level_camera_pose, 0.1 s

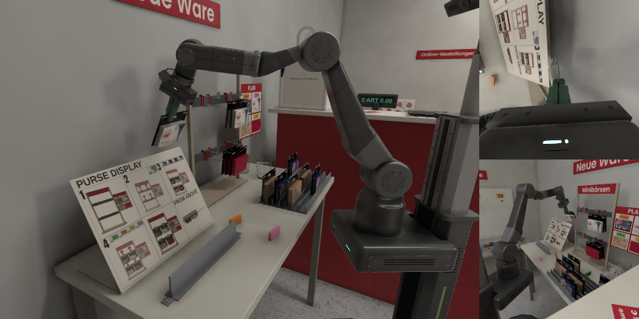R -236 130 931, -41 89 18, -82 -45 36, 1. Base. Camera 524, 0 29 96, 100 -1 0
R441532483459589518418455536001 B500500500

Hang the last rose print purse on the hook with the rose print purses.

R448533480460590519419456539000
